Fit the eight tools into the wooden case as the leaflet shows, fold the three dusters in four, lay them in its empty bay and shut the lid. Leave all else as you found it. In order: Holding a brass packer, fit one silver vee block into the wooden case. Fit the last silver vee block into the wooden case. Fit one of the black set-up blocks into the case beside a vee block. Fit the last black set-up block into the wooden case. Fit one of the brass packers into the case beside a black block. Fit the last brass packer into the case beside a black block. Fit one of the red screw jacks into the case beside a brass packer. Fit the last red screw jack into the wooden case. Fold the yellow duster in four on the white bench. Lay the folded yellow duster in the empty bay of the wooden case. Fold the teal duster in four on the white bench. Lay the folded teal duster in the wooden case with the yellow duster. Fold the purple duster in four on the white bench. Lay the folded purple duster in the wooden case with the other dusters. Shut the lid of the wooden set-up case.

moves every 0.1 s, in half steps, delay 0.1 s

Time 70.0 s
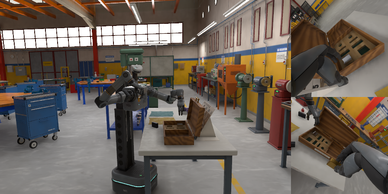C508 R483563703500600500599500486008t517533623i524558625m506558625r486543556e396574726 L582616777503600502505498600061t516492624i527414625m506415625r487460567e569599880

L519498587
L517498586
L520498586501502502500
L522500585501504502500
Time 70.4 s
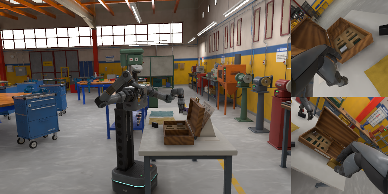C508 R483563704500600500599500486008t517533623i524558625m506558625r486543556e396574726 L586615796502600502505498600062t516493623i527414625m506415625r487460567e566598897

L523500587501506502500
L523502587503506500500
L524504585503506500500
L524504585501508502500
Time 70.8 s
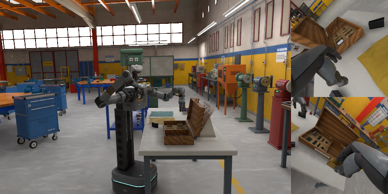C508 R483563704500600500599500486008t517533623i524558625m506558625r486543556e396574726 L591615815502600502509497600062t516493623i527414625m506415625r487460567e559596912

L524504585501508502500
L526504584501508502500
L527502586501508502500
L524502585503508500500
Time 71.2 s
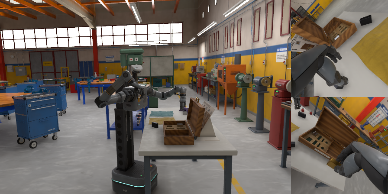C508 R483563704500600500599500486008t517533623i524558625m506558625r486543556e396574726 L597616835502600502516498599062t516493623i527414625m506415625r487460567e551593924

L524504585502508499500
L524504585500508500500e474484528
L524504585501508502500
L524504585503508500500
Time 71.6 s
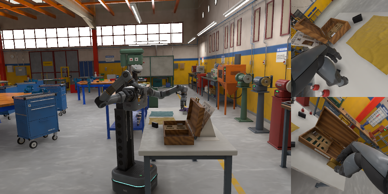C508 R483563704500600500599500486008t517533623i524558625m506558625r486543556e396574726 L602617851502600502521498598062t516493623i527414625m506415625r487460567e546591929

L524504585503508500500
L526504584501508502500
L527504586501508502500
L524502585501508502500
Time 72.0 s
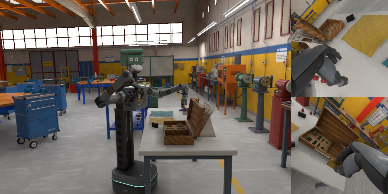C508 R483563704500600500599500486008t517533623i524558625m506558625r486543556e396573726 L607618870502600502527497596062t516493623i527414625m506415625r487460567e542589932

L524504585503508500500
L524504585503508500500
L524502585503508500500e502480503
L524506581500508500500e505464506
